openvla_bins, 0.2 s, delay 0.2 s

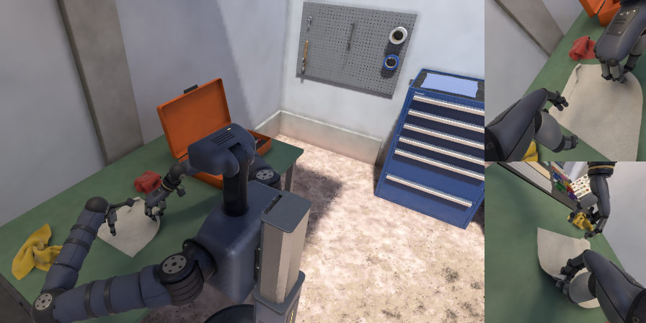R -356 231 1338, -7 83 55, -90 19 -40, 0, tips 16 41 122, 23 55 124, 6 53 123, -10 43 56, -22 42 51. L -496 247 1231, -1 81 58, 36 55 -75, 59, tips 15 -11 125, 24 -85 126, 6 -85 125, -10 -40 65, -21 -39 59. Base. Camera 1803, 1 -82 -58

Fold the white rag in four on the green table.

128 128 128 128 128 128 0 128 128 128 128 128 128 128 128 128 128 128 128 128 128 128 146 140 126 128 135 133 167 128 128 128 128 128 128 128 128 128 128 128 128 128 128 128 128 128 128
